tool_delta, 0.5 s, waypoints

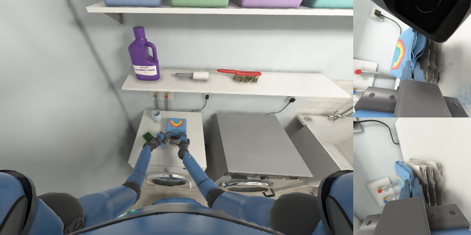R 53 830 504, 4 41 91, -2 91 -41, 9. L -54 829 510, 62 34 70, -2 91 -42, 8. Base. Camera 912, 0 77 63, 100 0 0

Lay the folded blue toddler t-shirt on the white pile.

R503498505500499500498 L502500504501498500499 B500500500
